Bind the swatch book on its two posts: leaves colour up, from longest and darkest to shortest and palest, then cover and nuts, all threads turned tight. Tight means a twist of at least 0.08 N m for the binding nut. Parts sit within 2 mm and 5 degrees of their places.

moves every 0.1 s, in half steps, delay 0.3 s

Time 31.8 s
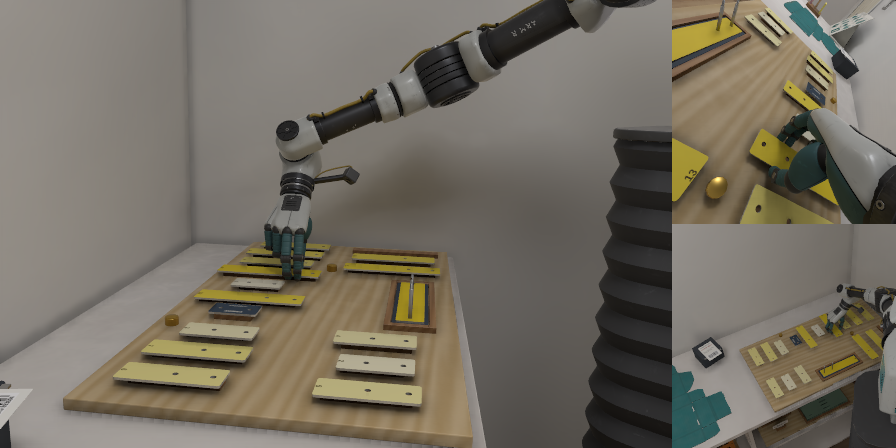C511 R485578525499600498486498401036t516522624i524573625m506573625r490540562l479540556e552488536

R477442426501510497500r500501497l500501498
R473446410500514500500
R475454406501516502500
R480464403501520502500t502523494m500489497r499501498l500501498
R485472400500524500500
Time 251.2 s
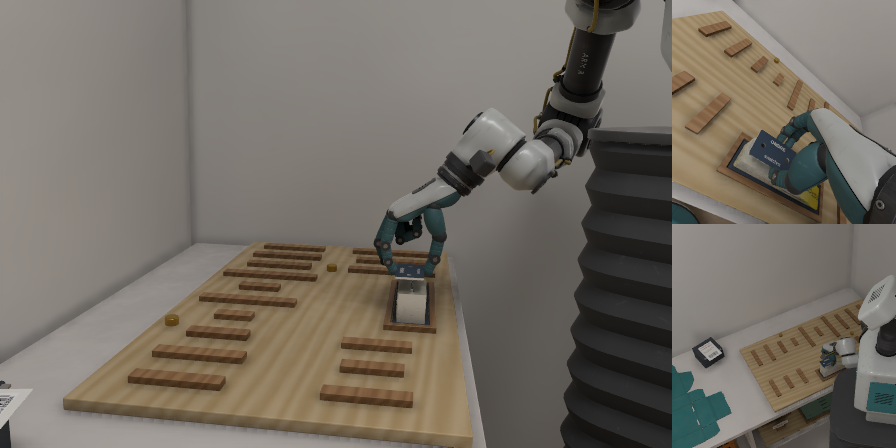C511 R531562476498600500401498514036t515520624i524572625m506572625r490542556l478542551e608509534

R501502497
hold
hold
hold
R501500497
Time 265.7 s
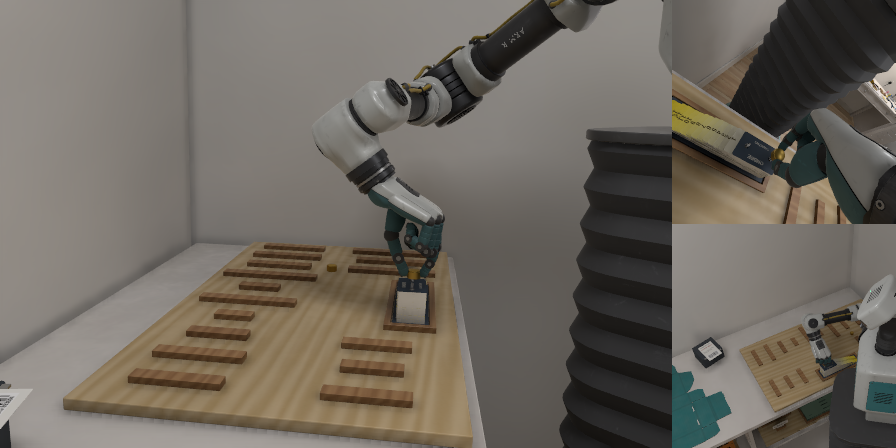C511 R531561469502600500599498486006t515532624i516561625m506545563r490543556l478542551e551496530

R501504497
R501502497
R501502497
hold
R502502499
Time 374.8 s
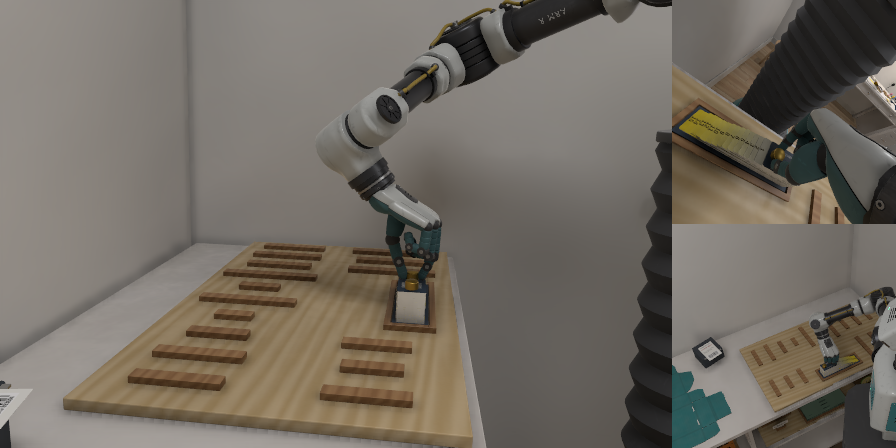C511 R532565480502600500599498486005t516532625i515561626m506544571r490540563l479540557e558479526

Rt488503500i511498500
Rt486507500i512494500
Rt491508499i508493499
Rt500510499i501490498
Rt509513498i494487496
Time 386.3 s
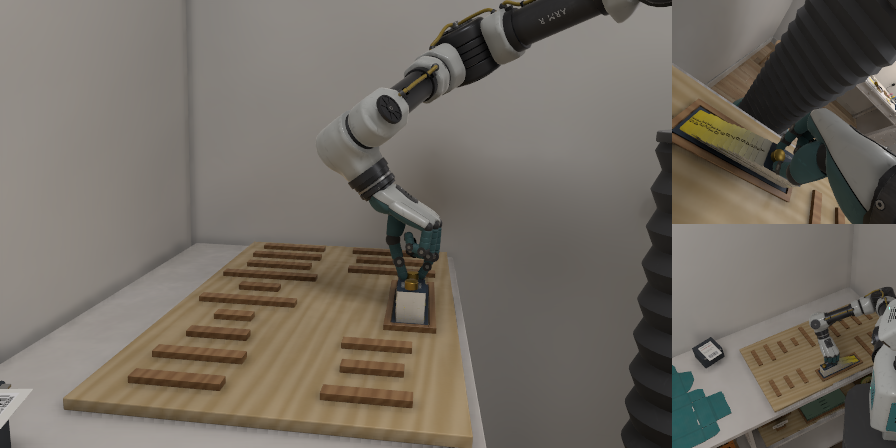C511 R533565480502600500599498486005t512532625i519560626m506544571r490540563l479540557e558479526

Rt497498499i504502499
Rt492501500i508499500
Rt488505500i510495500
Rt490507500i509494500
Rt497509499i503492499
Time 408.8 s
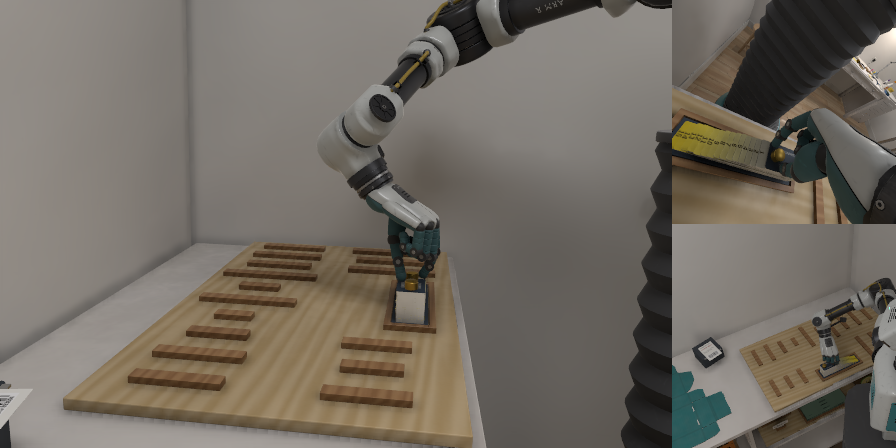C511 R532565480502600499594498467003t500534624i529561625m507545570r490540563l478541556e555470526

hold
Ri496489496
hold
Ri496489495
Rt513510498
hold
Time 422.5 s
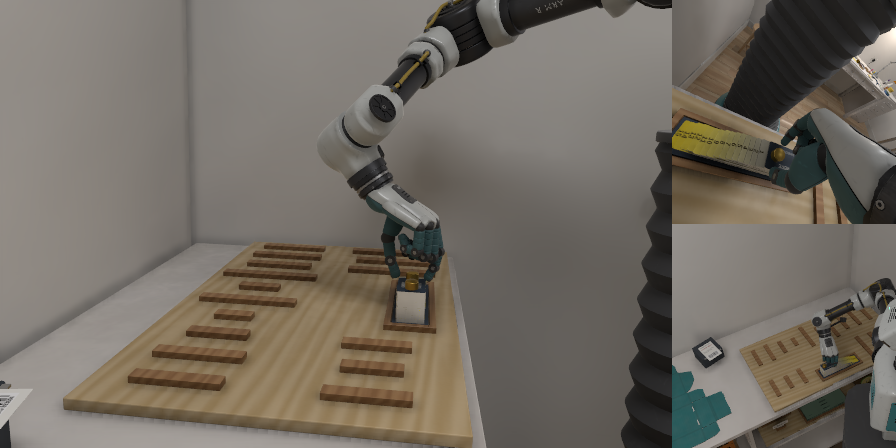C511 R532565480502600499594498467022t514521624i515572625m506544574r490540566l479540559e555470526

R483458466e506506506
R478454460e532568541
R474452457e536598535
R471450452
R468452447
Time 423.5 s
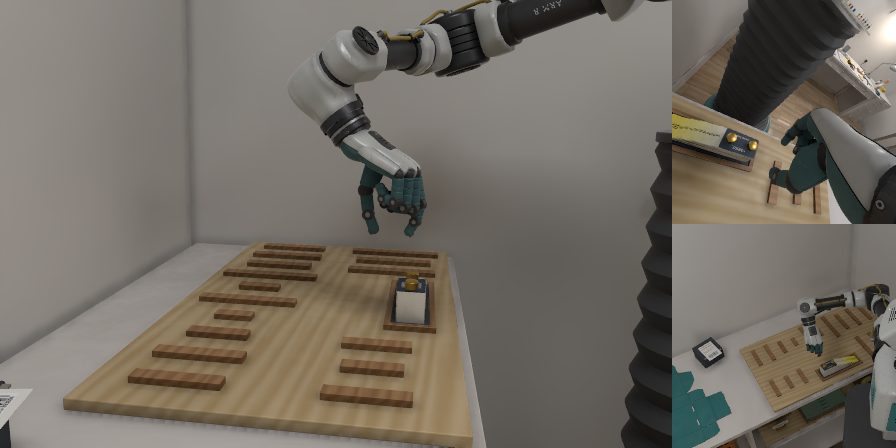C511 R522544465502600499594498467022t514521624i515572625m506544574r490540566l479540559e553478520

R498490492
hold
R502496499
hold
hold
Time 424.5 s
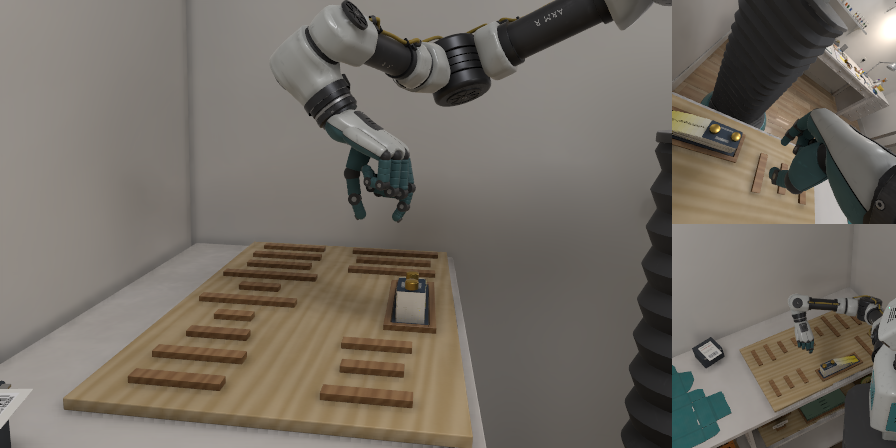C511 R517538457502600499594498467022t514521624i515572625m506544574r490540566l479540559e552487512

hold
hold
hold
hold
hold
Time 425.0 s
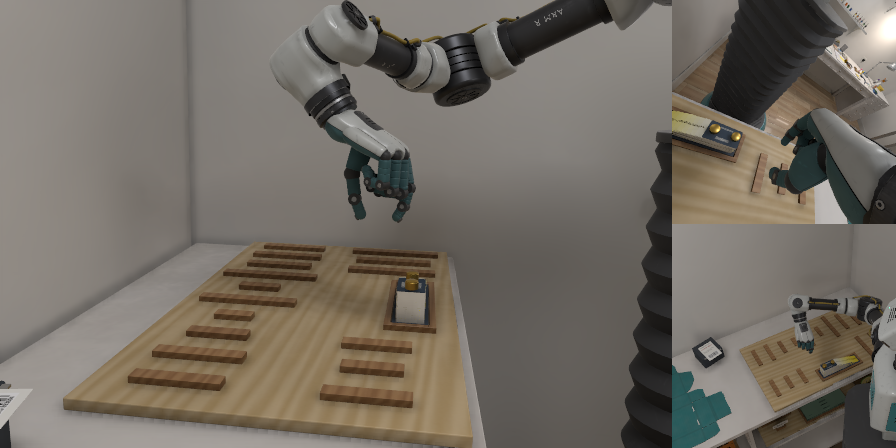C511 R517538457502600499594498467022t514521624i515572625m506544574r490540566l479540559e552487512

done
